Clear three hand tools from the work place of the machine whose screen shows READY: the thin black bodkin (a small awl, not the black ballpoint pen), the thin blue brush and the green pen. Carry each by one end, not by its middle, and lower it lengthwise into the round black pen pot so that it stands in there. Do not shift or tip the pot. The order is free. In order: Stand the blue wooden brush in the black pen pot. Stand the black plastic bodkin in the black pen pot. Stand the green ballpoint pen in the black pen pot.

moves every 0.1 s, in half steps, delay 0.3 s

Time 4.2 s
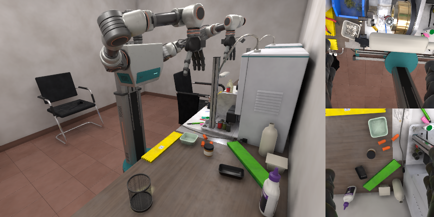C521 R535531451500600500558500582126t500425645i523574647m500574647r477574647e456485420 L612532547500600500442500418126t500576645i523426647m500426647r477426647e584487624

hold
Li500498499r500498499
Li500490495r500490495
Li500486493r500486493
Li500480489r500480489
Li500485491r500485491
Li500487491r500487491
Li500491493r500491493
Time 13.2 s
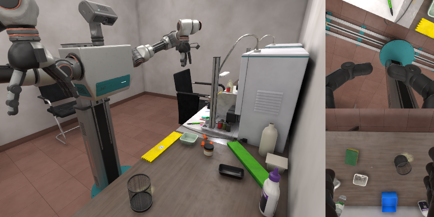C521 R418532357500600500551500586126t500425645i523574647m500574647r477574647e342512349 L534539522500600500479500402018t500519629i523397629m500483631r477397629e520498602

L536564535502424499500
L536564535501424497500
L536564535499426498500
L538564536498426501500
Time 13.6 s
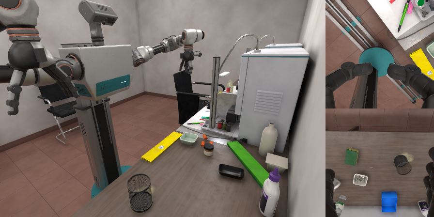C521 R418531357500600500551500586126t500425645i523574647m500574647r477574647e342512349 L542553530499600500534500406018t500519629i523397629m500483631r477397629e517505608

L539564538496424501500
L538564536496424500500
L536564537494426500500
L536566537492426501500
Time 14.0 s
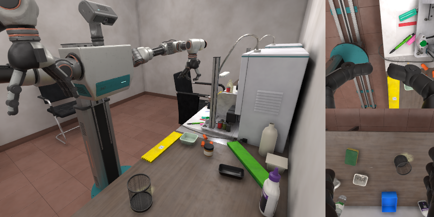C521 R418532357500600500551500586126t500425645i523574647m500574647r477574647e342512349 L549565536499600499575500434018t500519629i523397629m500483631r477397629e514510611

L536566537490424502500
L537564539488426503500
L537564539487426501500
L536566537487426501500
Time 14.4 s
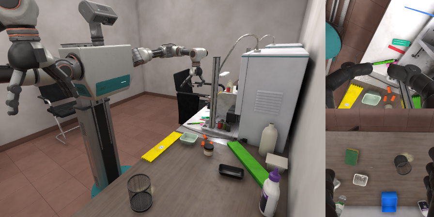C521 R418532357500600500551500586126t500425645i523574647m500574647r477574647e342512349 L559582545500600492600499492018t500519629i523397629m500483631r477397629e509518617

L536566537486426501500
L536564537485428500500
L533560534487432499500
L530554531487438501500
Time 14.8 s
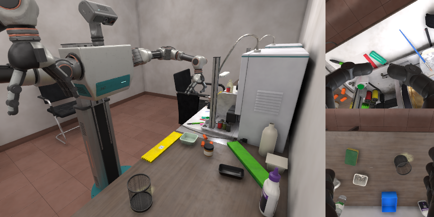C521 R418532357500600500551500586126t500425645i523574647m500574647r477574647e342512349 L567596554505599484588503547018t500519629i523397629m500483631r477397629e506522620

L525544525489448500500
L520534518494460500500
L513524512496474500500
L510516509496482500500
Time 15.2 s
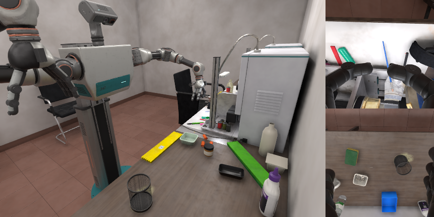C521 R418531357500600500551500586126t500425645i523574647m500574647r477574647e342512349 L573607560512597479561509579018t500519629i523397629m500483631r477397629e504523621

hold
hold
hold
L509516486
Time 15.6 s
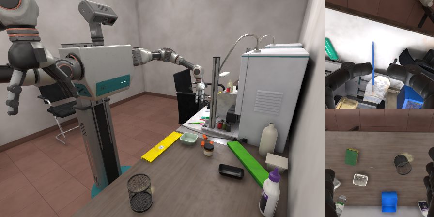C521 R418532357500600500551500586126t500425645i523574647m500574647r477574647e342512349 L576612562516596478545513589018t500519629i523397629m500483631r477397629e505524620

L521534472
L531548460502498499500
L537554453
L529546460
